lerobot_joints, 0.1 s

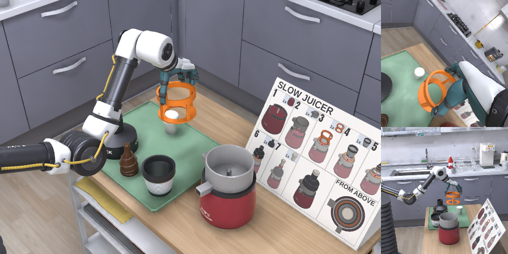R joints 60 26 79 22 -98 -1, 622 -425 246, 3 0 -100, 100 -9 3, 96, tips 15 -17 120, 21 103 125, 4 104 125, -13 101 122, -28 99 105. Torso joints 309. Base. Camera -437 -956 1049, 71 32 -62, 41 -91 0
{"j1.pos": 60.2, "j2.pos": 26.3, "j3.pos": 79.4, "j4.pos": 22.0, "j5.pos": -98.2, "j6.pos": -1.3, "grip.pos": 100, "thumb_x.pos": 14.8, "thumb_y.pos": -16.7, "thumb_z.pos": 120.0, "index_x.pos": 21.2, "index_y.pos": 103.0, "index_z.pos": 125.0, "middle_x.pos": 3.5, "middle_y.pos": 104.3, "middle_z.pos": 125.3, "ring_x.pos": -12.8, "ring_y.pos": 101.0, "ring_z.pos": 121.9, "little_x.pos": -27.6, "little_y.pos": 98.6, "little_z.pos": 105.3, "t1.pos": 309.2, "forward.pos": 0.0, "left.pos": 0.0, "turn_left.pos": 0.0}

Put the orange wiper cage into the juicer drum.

{"j1.pos": 58.6, "j2.pos": 34.5, "j3.pos": 81.7, "j4.pos": 30.2, "j5.pos": -99.3, "j6.pos": -1.4, "grip.pos": 94, "thumb_x.pos": 13.7, "thumb_y.pos": -10.3, "thumb_z.pos": 121.3, "index_x.pos": 20.6, "index_y.pos": 98.7, "index_z.pos": 125.9, "middle_x.pos": 3.8, "middle_y.pos": 101.0, "middle_z.pos": 125.6, "ring_x.pos": -12.5, "ring_y.pos": 98.3, "ring_z.pos": 122.4, "little_x.pos": -27.6, "little_y.pos": 98.9, "little_z.pos": 105.7, "t1.pos": 309.2, "forward.pos": 0.0, "left.pos": 0.0, "turn_left.pos": 0.0}
